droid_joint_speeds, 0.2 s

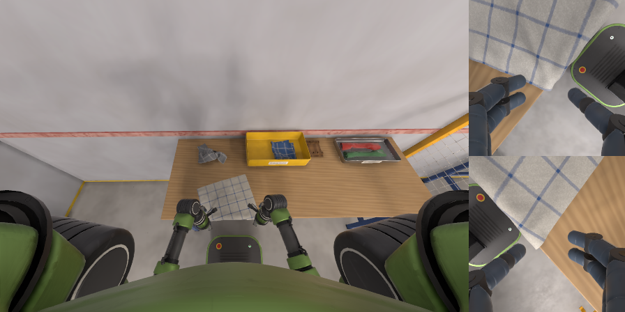R joints -14 -27 112 23 -98 42, 286 -137 81, 29 0 -96, 82 -51 25, 50, tips 0 -34 146, 12 33 147, -12 33 147. L joints -10 -30 114 23 -99 38, 266 153 79, 29 0 -96, -82 -52 -25, 50, tips 0 34 146, 12 -33 147, -12 -33 147. Torso joints 837. Base. Head 0 58. Camera 99 0 978, 53 0 -85, 0 -100 0

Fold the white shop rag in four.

[0.18, 0.19, -0.05, 0.21, -0.10, 0.34, 0.53, 0.000, -0.017, 0.000, 0.000, 0.012, 0.000, 0.000, 0.012, 0.000, 0.39, 0.13, -0.01, 0.14, -0.20, 0.14, 0.53, 0.000, 0.016, 0.000, 0.000, -0.016, 0.000, 0.000, -0.016, 0.000, 0.000, 0.000, 0.000, 0.00, 0.00, 0.00]
